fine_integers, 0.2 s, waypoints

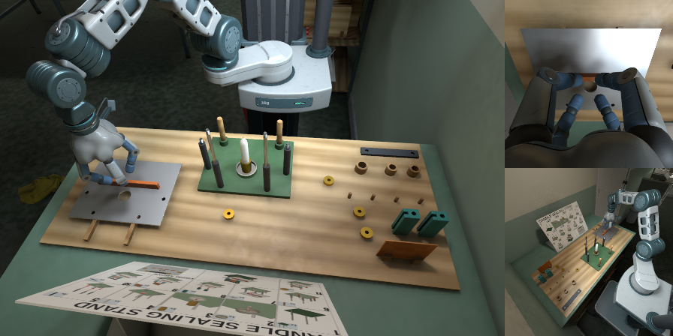R 512 -363 938, 0 0 -100, 75 66 0, 35, tips 0 -27 158, 27 0 158, 0 27 157, -27 0 157. Base. Camera 927 31 1500, -61 -9 -78, -7 100 -6
51206,-36288,93821,-12896,-28646,-32,3509,0,-2696,15750,2674,0,15764,0,2713,15737,-2698,0,15735,0,0,0

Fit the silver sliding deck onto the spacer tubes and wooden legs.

51053,-36169,92710,-12901,-28651,-25,3508,0,-2736,15748,2666,0,15755,0,2724,15733,-2660,0,15728,5,0,-3
